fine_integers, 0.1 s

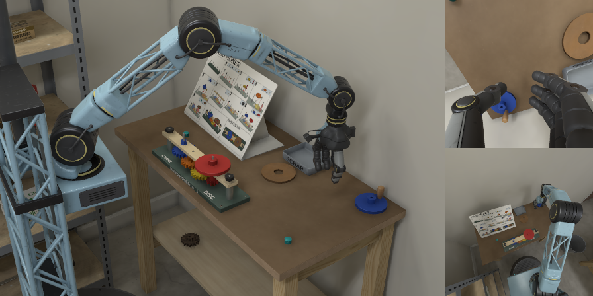R 792 -307 119, 0 1 -100, 26 97 1, 49, tips 0 -37 176, 30 34 178, 0 35 178, -30 34 178. Base. Camera -333 -1745 1321, 39 76 -53, 89 -46 0
79153,-30684,11907,4070,31141,134,4853,0,-3669,17598,3034,3428,17810,0,3513,17828,-3034,3402,17817,0,0,0

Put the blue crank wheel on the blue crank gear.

82833,-33486,10980,-983,31371,-42,4870,0,-3598,17579,3034,3462,17817,0,3539,17841,-3034,3383,17825,-7,0,-1
